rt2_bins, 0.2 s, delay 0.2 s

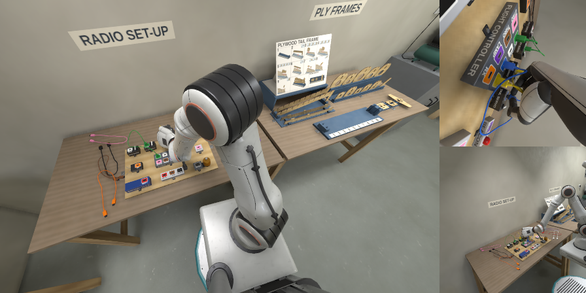R 618 243 57, 79 -37 -50, 37 92 -9, 0, tips 19 50 157, 26 76 157, 9 65 88, -15 62 78, -32 60 71. Base. Camera 12 139 714, 57 -15 -81, -25 -97 0

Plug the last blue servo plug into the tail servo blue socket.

0 128 128 127 128 128 128 255 129 131 126 129 124 126 128 128 128 128 128 128 128 127 129 128 128 128
